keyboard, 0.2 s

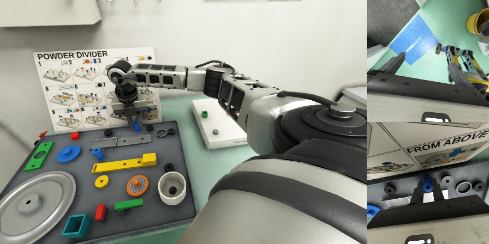R -186 386 416, 0 100 0, 98 0 20, 21. L -428 224 -287, 0 100 0, 68 0 73, 110. Base. Head -47 42. Camera 421, 0 67 74, 100 0 0

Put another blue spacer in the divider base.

R> x21
